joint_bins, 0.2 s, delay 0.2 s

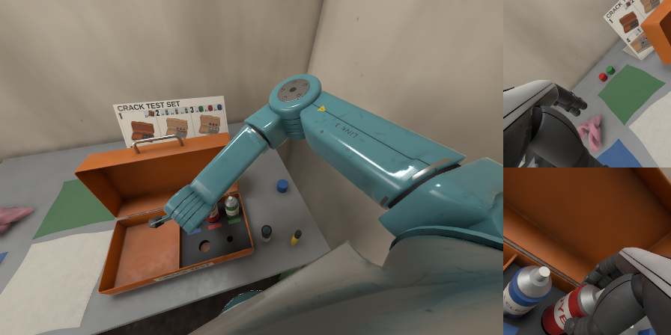R joints 95 6 -116 111 -129 93 -45, 417 -24 928, 3 -1 -100, 93 -38 3, 37, tips 15 19 125, 22 71 125, 4 71 125. L joints 59 85 -21 76 94 -88 -24, 426 583 1193, 0 0 -100, -97 26 0, 96, tips 15 12 123, 21 -106 124, 4 -106 125. Torso joints 352. Base. Head -26 49. Camera 124 -34 1406, 60 -29 -75, -43 -90 0

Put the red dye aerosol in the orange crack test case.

127 128 127 127 127 127 128 59 128 128 128 128 128 128 128 128 128 128 128 128 128 128 128 128 255 128 128 128 128 128 128 128 128 128 128 128 128 128 128 128
